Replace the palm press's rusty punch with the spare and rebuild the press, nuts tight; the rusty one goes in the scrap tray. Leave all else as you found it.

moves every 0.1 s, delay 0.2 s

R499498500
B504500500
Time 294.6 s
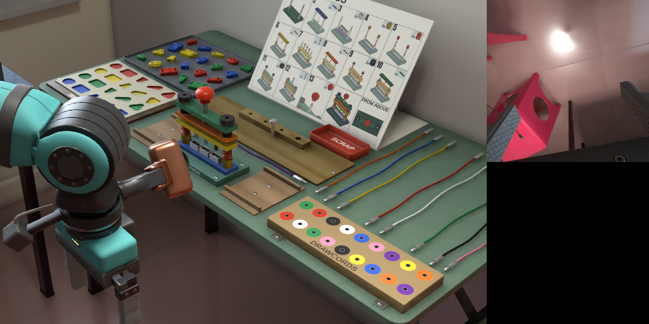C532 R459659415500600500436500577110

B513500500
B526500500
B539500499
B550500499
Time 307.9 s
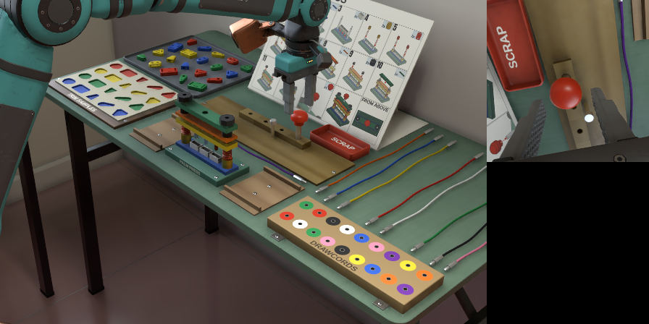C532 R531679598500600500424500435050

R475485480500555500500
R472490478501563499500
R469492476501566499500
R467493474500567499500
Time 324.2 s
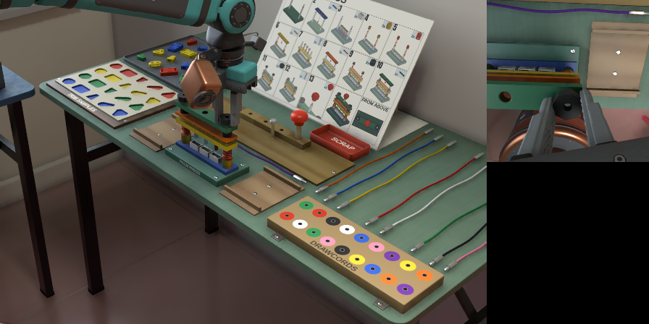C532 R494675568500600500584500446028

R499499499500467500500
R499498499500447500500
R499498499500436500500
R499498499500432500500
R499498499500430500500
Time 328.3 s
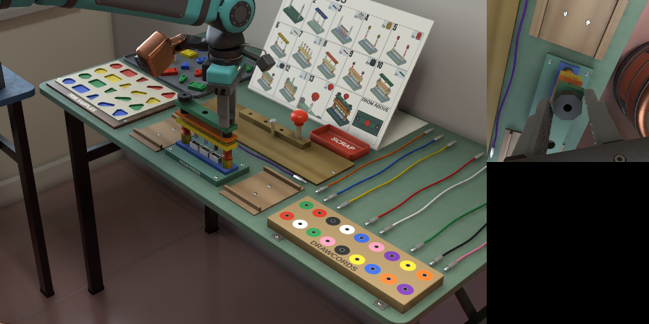C532 R494675568500600499455499411036

R499498500500569499500
R499498500500569499500
R499499499501568500500
R500499499501568499500
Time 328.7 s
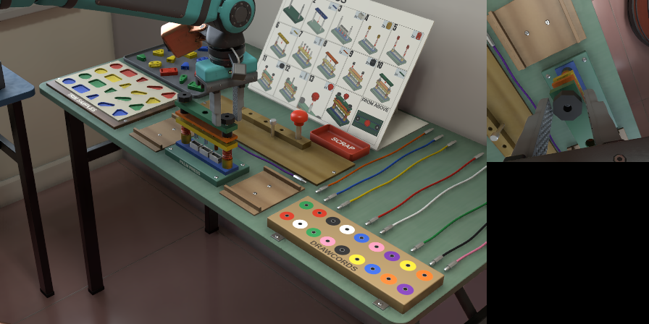C532 R494675568500600499405500469036

R500499499501568499500
R499499500500568499500
R499499500500568499500
R499499500500568499500
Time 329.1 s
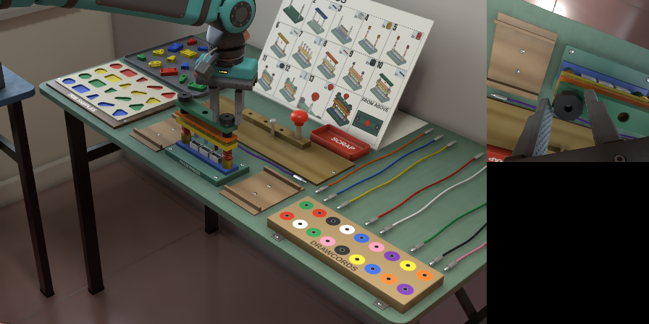C532 R494675568500600500411500545036

R499499499500569499500
R499498499500569499500
R499498499500569499500
R499498500500568499500
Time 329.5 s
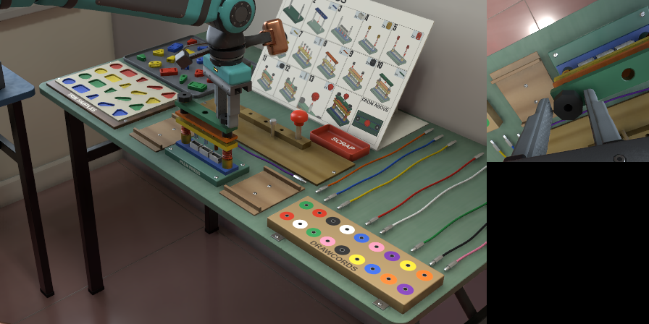C532 R494675568500600500468500595036

R499499500500568500500
R499499500500568500500
R500499500500568500500
R500499500500568500500
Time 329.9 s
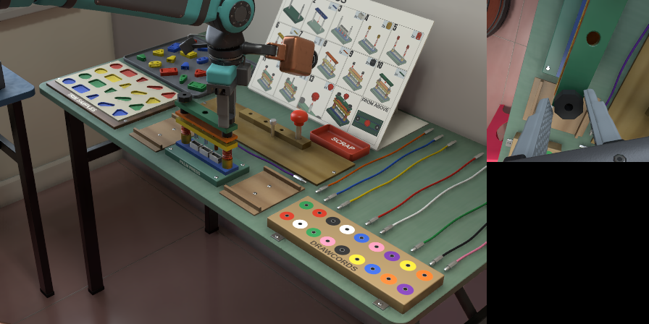C532 R493675568500600500544500590036

R499499499500568500500
R499499499500569500500
R499499499500569500500
R499499500500569500500
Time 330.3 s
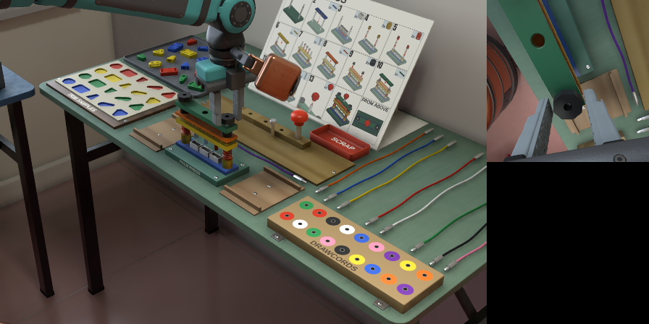C532 R494675568500600500595500533036

R499499500500556500500
R499499500500535500500
hold
R500499499500504501500
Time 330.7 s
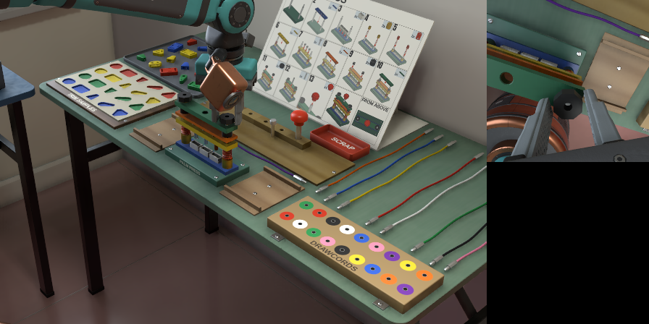C532 R493675568501600500592500461036

hold
hold
R499498500500500500479
hold
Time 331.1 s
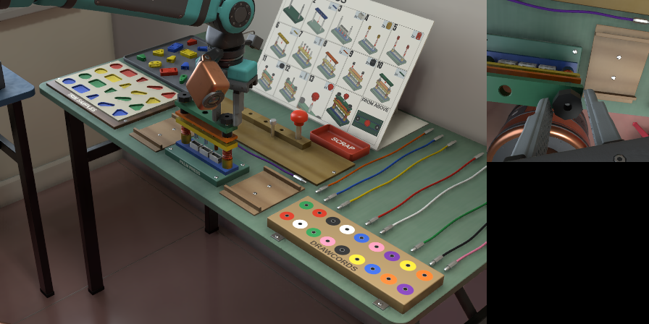C532 R494675567500600500589500454036

hold
hold
R500498500500496499500
R500498500500478500500
R500498500500457500500
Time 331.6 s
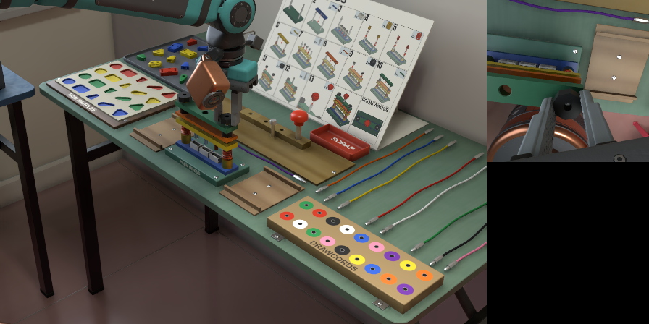C532 R494675568500600500589500454028

R500498500500441500500
R499498500500434500500
R499498500500432500500
R499498500500432500500
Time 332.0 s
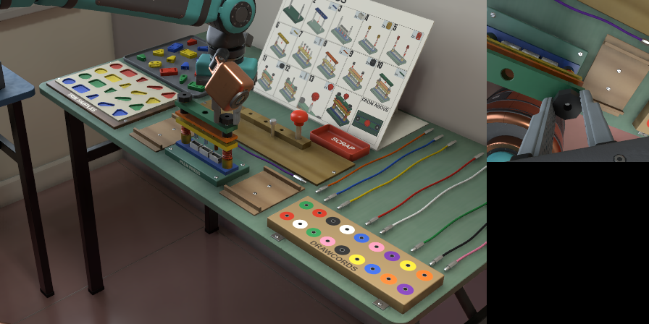C532 R494675568500600500600500499028

R499498500500432500500
R499498500500432500500
R499498499500432500500
R499498499500432500500
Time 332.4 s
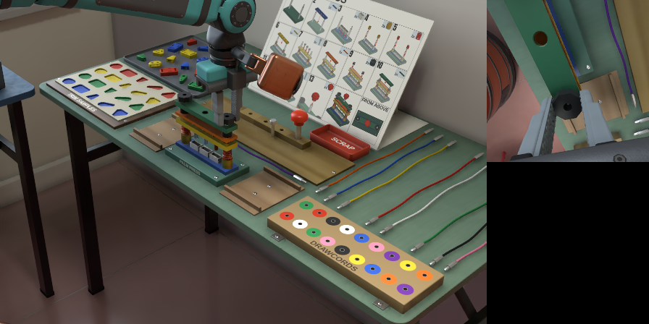C532 R494675568500600500572500569028

R498498499500432500500
R498498499500432500500
R498498499500432500500
R498498499500432500500
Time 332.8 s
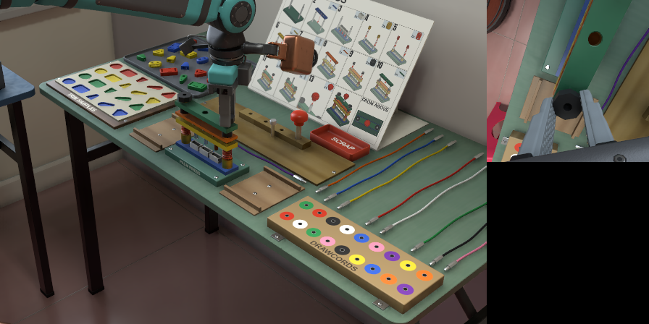C532 R494675568500600500503500600028

R498498499499432500500
R498498499499432500500
R498498498499432500500
R499498498499432500500
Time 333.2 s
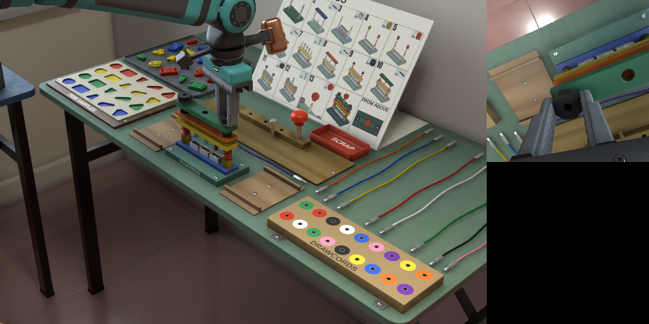C532 R494675568500600500432500573028

R499498498499432500500
R499498498499432500500
R499498498499432500500
R499498498499432500500
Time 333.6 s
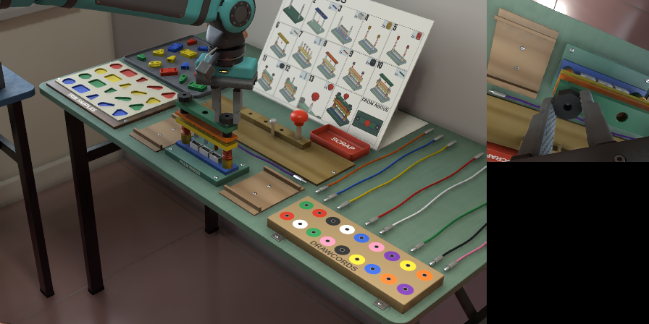C532 R494675568500600500400500504028

R499498498499432500500
R499498498499432500500
R499498498499432500500
R500498498499432500500
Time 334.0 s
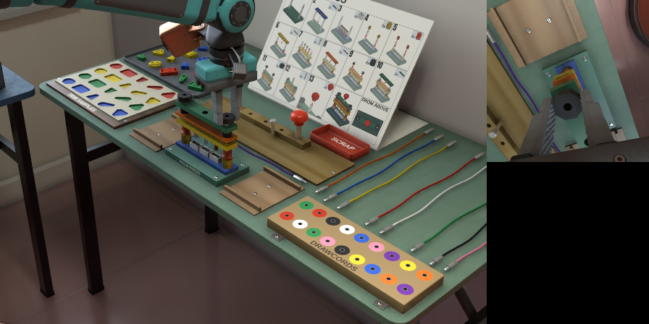C532 R493675568500600500426500433028

R500498498499432500500
R500498499499435500500
R500498499499452500500
R500498499499471500510
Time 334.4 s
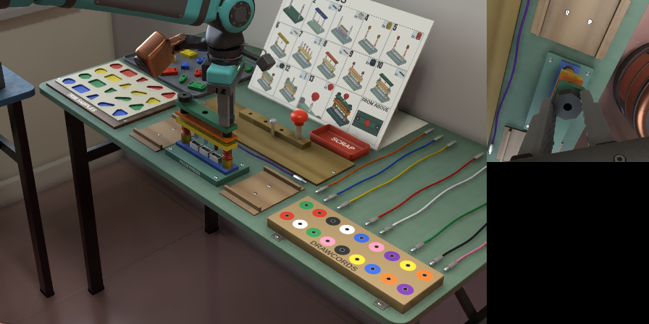C532 R493675568500600500494500400028

R500498499499488500508
hold
hold
R499499499500504499500
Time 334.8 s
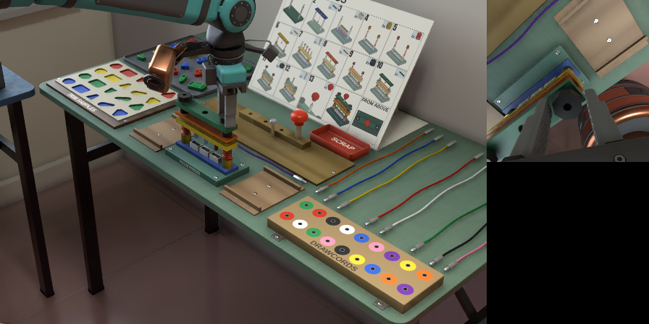C532 R494675568500600500529500404036

R499499499500523499500
R499499499500544499500
R499499500501561500500
R500499500501568500500
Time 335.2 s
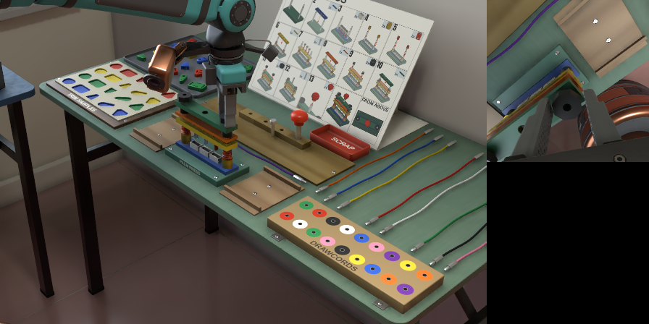C532 R494675567500600499518499402036

R500499500501569500500
R499499499500569500500
R499499499500569500500
R499499499501570499500
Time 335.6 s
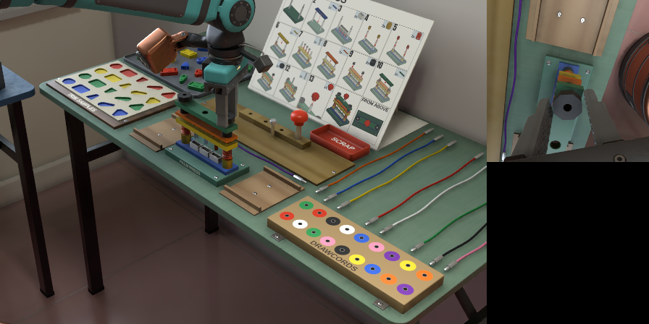C532 R494675568500600500445500416036

R499499500501570499500
R499499500501570499500
R499498500501569500500
R500499499500569499500
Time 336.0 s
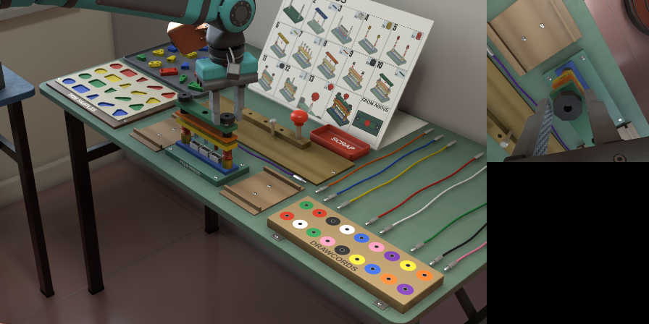C532 R494675568500600500402500481036

R499498499500569499500
R499499499500569499500
R499499500500569499500
R499499500500570499500
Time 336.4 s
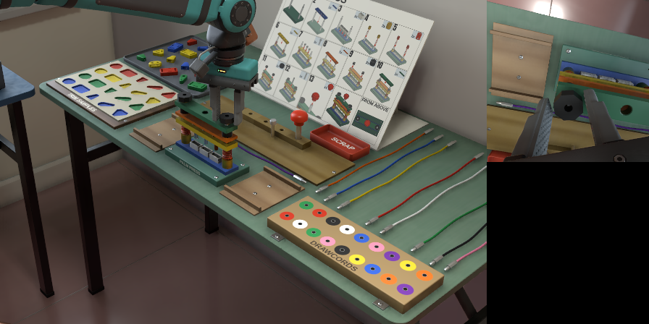C532 R494675568500600499417500556036

R499499500500570499500
R499499500500570499500
R499498499500569499500
R500499499500569500500
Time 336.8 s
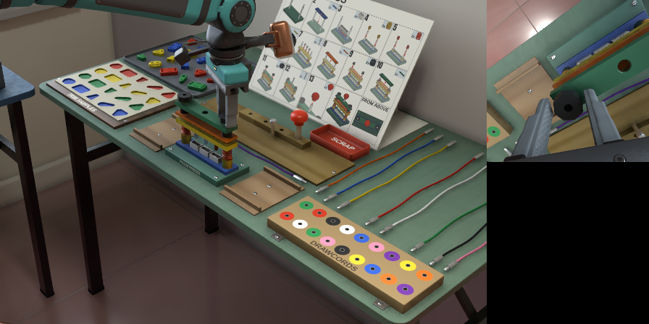C532 R494675568500600500483500598036

R500499499500569500500
R500499500500569500500
R499499500500569499500
R499498500500570500500
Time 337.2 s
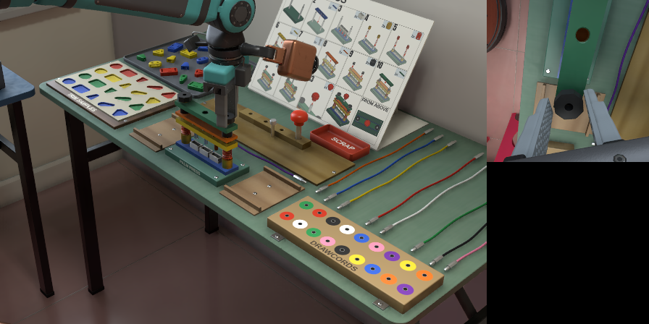C532 R494675567500600500558500582036

R499499500500570500500
R499499500500570500500
R499499500500569500500
R499499499500565500500
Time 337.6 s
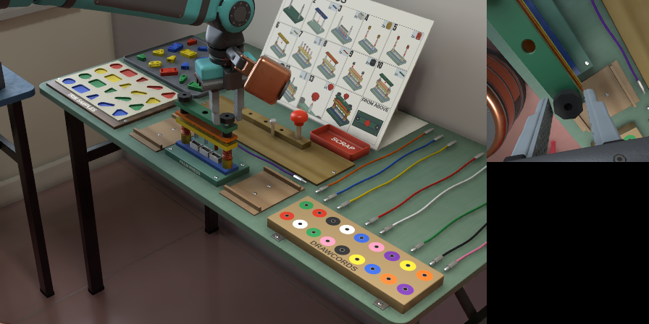C532 R494675568500600500599500515036

R499498499500547501500
R500499499500526501500
hold
hold
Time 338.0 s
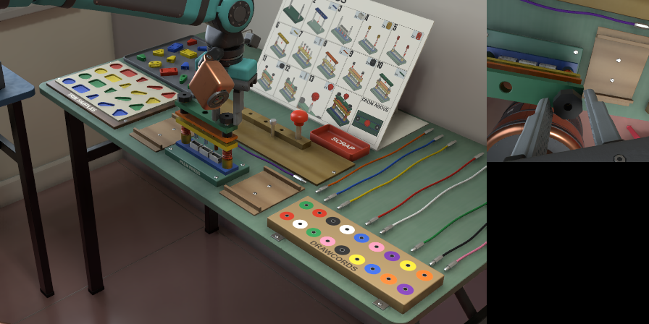C532 R494675568500600500587500450036

hold
hold
R499499500500500500479
hold
hold
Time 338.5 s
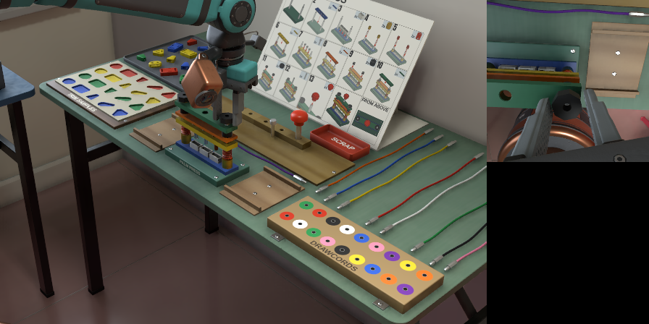C532 R494675568500600500585500447036

hold
R499499499500487500500
R499498499500466500500
R499498499500445500500
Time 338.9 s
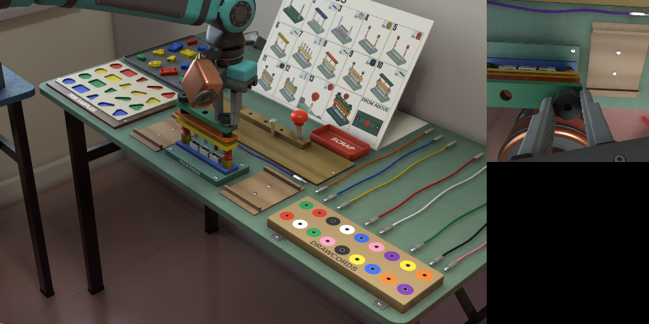C532 R494675568500600500586500448028

R499498499500433500500
R499498499500429500500
R499498499500429500500
R499498499500429500500
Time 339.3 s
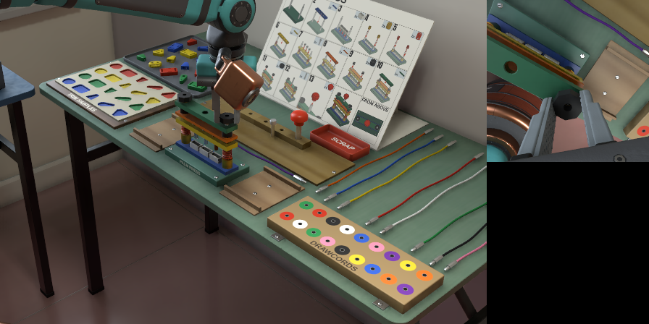C532 R494675568500600500599500513028

R499498499500429500500
R499498499500428500500
R499498499500428500500
R499498499500428500500
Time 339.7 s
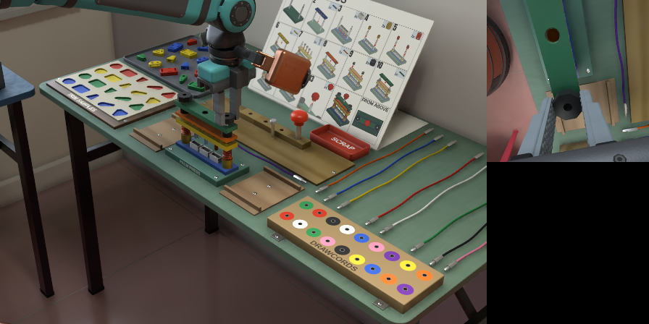C532 R494675568500600500558500581028

R499498499500428500500
R499498499500429500500
R499498499500429500500
R499498499500429500500
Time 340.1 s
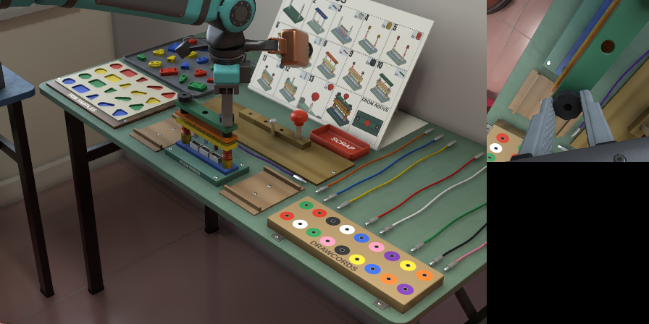C532 R494675568500600500480500598028

R499498499500428500500
R499498499500428500500
R499498499499428500500
R499498499499428500500
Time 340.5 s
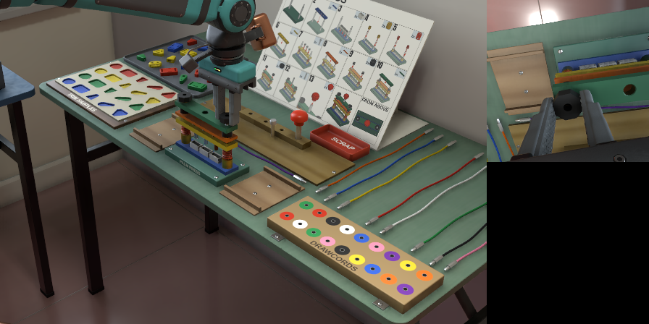C532 R494675568500600500415500552028

R499498499499428500500
R499498499500428500500
R499498498500429500500
R499498498499429500500
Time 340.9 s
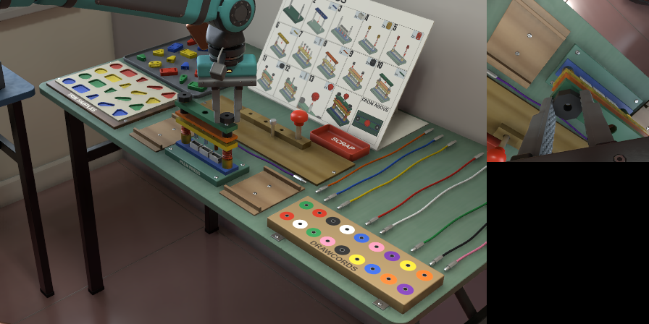C532 R494675568500600500404500473028

R499498499499429500500
R499498499499428500500
R499498499499428500500
R499498499500439500500
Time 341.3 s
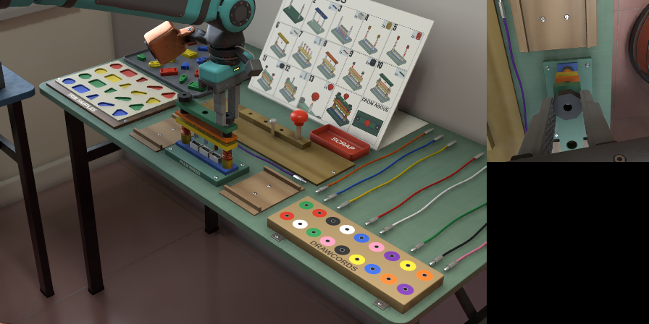C532 R494675568500600500453500412028

R500496499500460500500
R500496499500480500500
hold
hold
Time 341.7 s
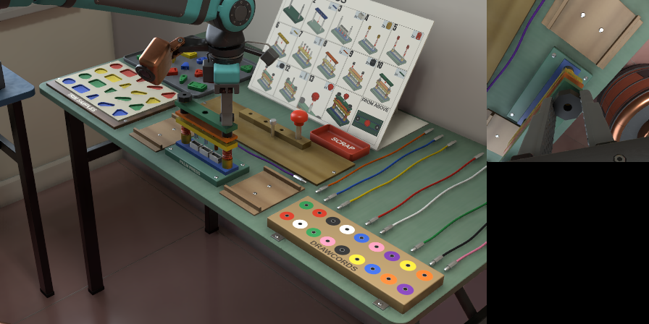C532 R494674568500600500507500400028

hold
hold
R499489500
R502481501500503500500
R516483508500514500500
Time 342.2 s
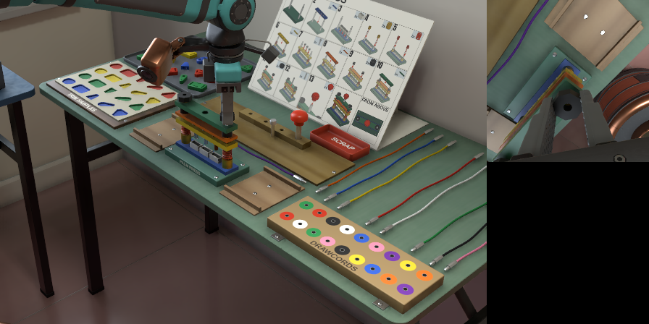C532 R494673568500600500509500400028

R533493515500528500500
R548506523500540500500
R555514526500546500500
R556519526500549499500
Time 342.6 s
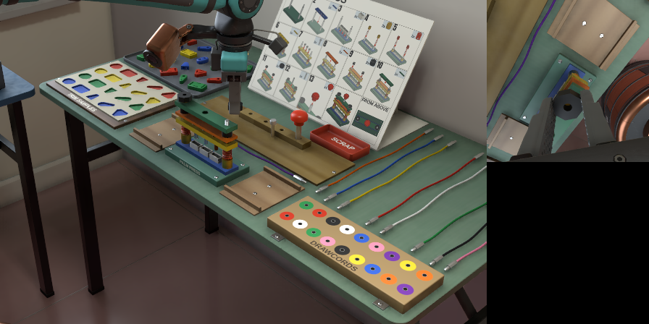C532 R502670572500600500484500401028

R554524525500549499500
R545535521501540499500
R534546516501528499500
R520556509501515499500
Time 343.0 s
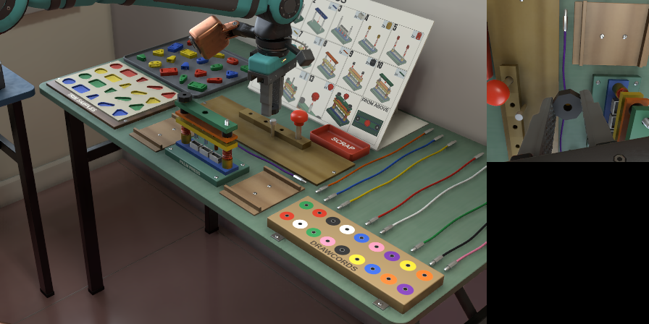C532 R520678580499600499435499424028

R509560504
R502555501
R499544500
R499529500
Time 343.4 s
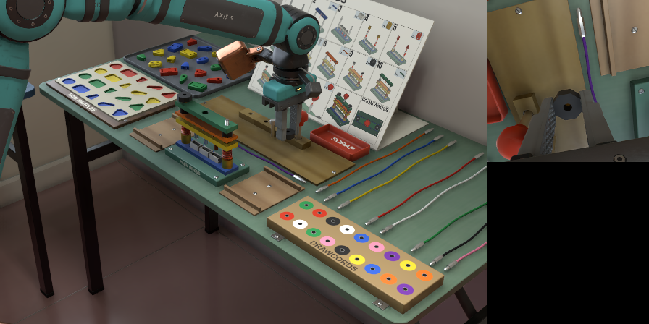C532 R525697583500600500425500433028

R499517500
hold
R499502499
hold
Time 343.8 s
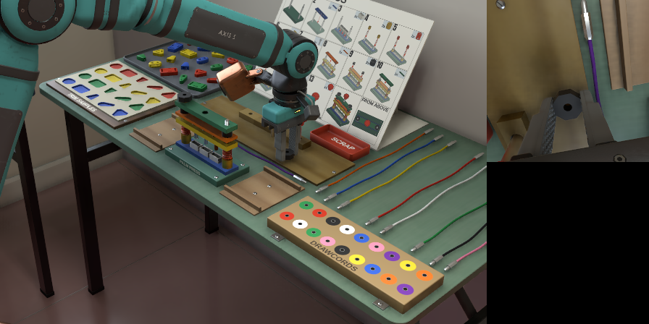C532 R525705583500600500425500433028

hold
hold
R500499500500500500512
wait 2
R499499500
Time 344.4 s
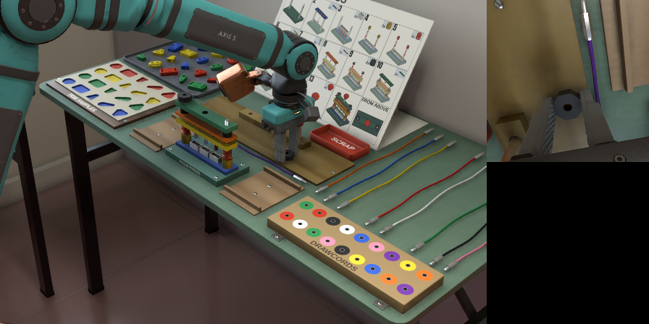C532 R525705583500600500426500433039

R499497500
R499488500
R499475499500502500500
R499457499500515500500
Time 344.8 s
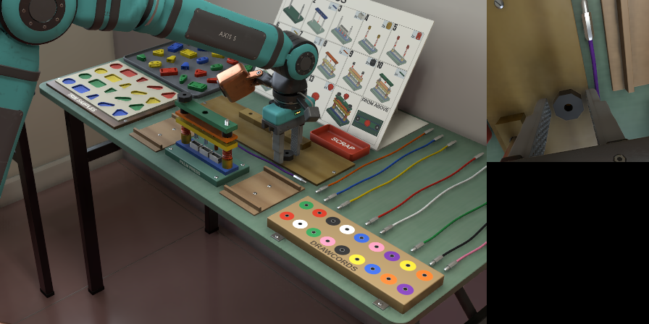C532 R525705583500600500426500433040

R498444500500531499500
R493437501500548499500
R485440503500557500500
R474451505500563500500
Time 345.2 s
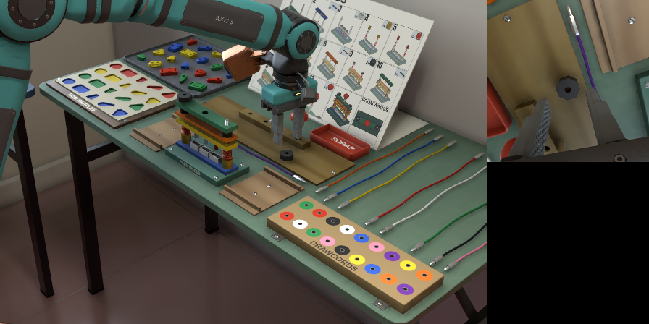C532 R525689583500600500410500456040

R464465507500565500500
R454477508500565499500
R447484509500565499500
R445486510500565499500
